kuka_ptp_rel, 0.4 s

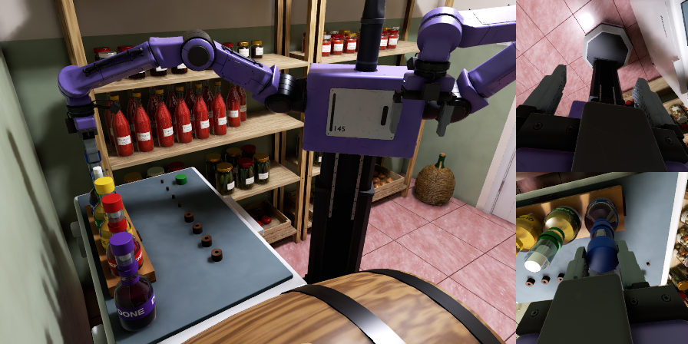R joints 143 44 -56 54 36 -85 3, 317 -771 1098, 0 -1 -100, -75 -66 0, 42. L joints 155 39 65 122 -7 -103 101, 320 104 1239, 0 0 -100, 0 -100 0, 94. Torso joints 822. Base. Camera 1124 -123 1522, -87 -16 -47, -18 98 0

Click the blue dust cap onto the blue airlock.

R: PTP_REL {A1 -1.78, A2 1.53, A3 1.39, A4 -1.77, A5 -0.04, A6 0.05, A7 0.13}
R: GRIP(19.7)
L: PTP_REL {A1 -0.29, A2 -0.90, A3 0.14, A4 -0.71, A5 0.12, A6 0.06, A7 -0.01}
